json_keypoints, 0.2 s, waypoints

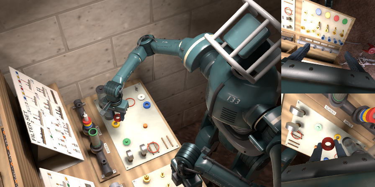R 415 -342 158, 0 0 -100, 66 -75 0, 39. L 406 199 413, 0 0 -100, 0 100 0, 110. Base. Camera 721 586 1530, -27 -57 -78, -88 48 -5
{"right": {"points": [415.7, -341.9, 277.8, 396.2, -319.7, 157.9, 434.7, -363.8, 157.8]}, "left": {"points": [405.9, 199.0, 533.3, 406.0, 264.0, 413.3, 406.0, 134.0, 413.3]}, "base": [0.0, 0.0, 0.000]}

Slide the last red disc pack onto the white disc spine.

{"right": {"points": [456.6, -365.3, 304.8, 440.3, -342.4, 184.9, 472.4, -387.9, 184.8]}, "left": {"points": [406.1, 198.8, 532.3, 406.1, 263.9, 412.3, 406.1, 133.9, 412.3]}, "base": [-0.2, 0.2, 0.000]}
